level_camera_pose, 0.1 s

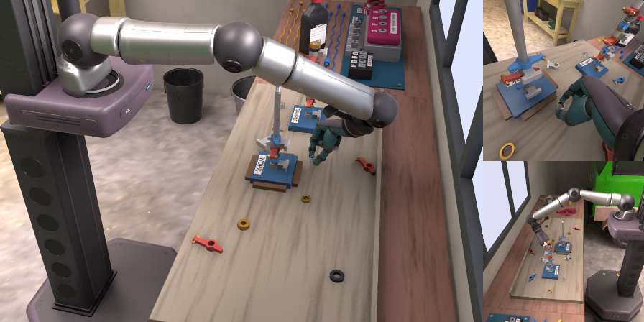R 185 796 1102, -35 93 -11, -29 0 96, 7, tips 15 31 124, 16 61 125, 6 45 63, -10 42 57, -22 41 51. Base. Camera 864, 0 59 81, 100 0 0
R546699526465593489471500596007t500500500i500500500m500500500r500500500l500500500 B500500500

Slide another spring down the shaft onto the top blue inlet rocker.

R545686525464593491476500597000t501510497i501491497r500501499l500501499
